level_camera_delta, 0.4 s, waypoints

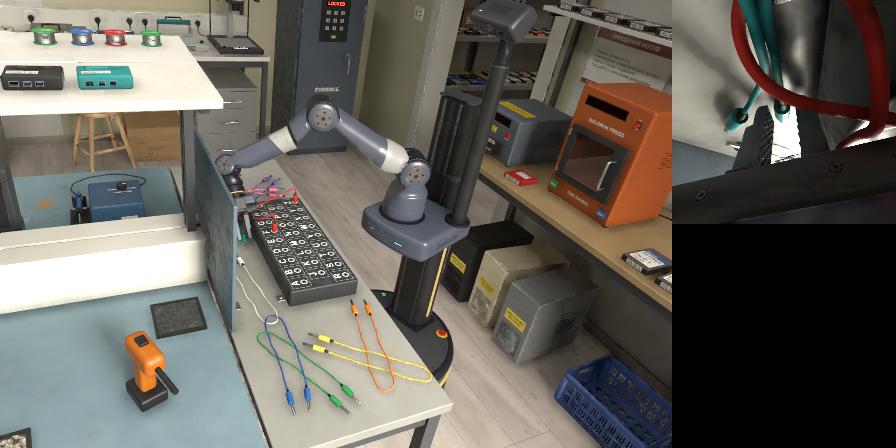R -184 906 1364, 32 76 -57, 87 0 49, 23. Base. Camera 924, 6 52 85, 99 -12 0

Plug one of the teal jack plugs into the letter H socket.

R500501500500500500477 B500500500
